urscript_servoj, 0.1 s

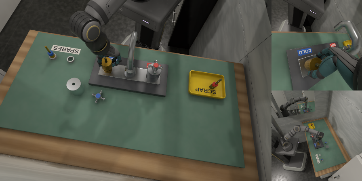R joints 136 -56 125 71 52 90 -154, 511 121 82, 27 -20 -94, -76 56 -34, 39, tips 12 14 104, 20 65 105, 5 65 105. Torso joints 482. Base. Camera 752 372 616, -35 -16 -92, -52 85 5
servoj([2.3752, -0.9723, 2.1814, 1.2439, 0.9154, 1.5715, -2.6926])
rq_move(132)
set_thumb([0.012, 0.014, 0.104])
set_index([0.020, 0.065, 0.105])
set_middle([0.005, 0.065, 0.105])
set_torso([0.482])
set_base([0.000, 0.000, 0.0000])

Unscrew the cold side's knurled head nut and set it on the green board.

servoj([2.3857, -0.9681, 2.2335, 1.2076, 0.7824, 1.5952, -3.0098])
rq_move(179)
set_thumb([0.013, 0.034, 0.100])
set_index([0.019, 0.053, 0.103])
set_middle([0.005, 0.055, 0.103])
set_base([0.000, 0.000, 0.0001])
